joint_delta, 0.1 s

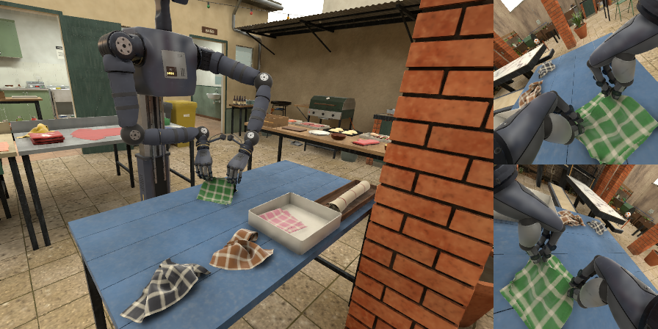R joints 6 2 -73 90 -32 -101 120, 313 25 85, 14 9 -99, 67 -74 3, 0, tips 16 38 125, 22 52 126, 5 54 125, -12 43 120, -27 49 109. L joints 73 26 -136 84 -9 10 83, 404 69 84, -15 -7 -99, -21 98 -3, 0, tips 16 -37 125, 21 -51 126, 3 -51 123, -13 -47 122, -28 -49 110. Torso joints 923. Base. Camera 1105 -740 529, -57 75 -32, 79 62 4

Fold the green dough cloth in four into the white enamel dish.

R500500500503499497498500t504542477i496474487m500490495r500501500l500500500 L502501500503501497501500t505459477i497524488m501507496r500499500l500500500 B500500500
